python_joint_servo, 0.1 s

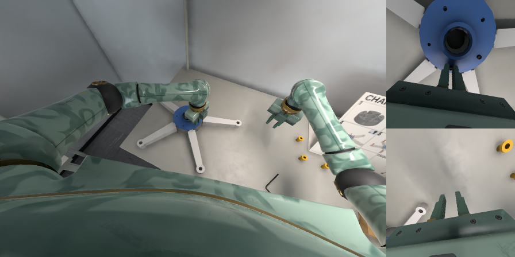R joints 36 33 -31 90 88 -127 102, 480 -295 91, 0 0 -100, -52 -86 0, 24. L joints 64 19 -85 87 92 -100 -19, 437 57 66, -1 0 -100, 87 -49 -1, 9. Torso joints 380. Base. Camera 114 12 617, 45 9 -89, 19 -98 0
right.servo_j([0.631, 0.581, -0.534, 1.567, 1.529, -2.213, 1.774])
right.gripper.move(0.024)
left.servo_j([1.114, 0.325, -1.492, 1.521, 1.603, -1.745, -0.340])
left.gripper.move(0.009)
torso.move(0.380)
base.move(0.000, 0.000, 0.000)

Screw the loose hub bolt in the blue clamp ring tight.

left.servo_j([1.110, 0.324, -1.488, 1.520, 1.601, -1.753, -0.861])
left.gripper.move(0.000)
base.move(0.000, 0.000, -0.001)
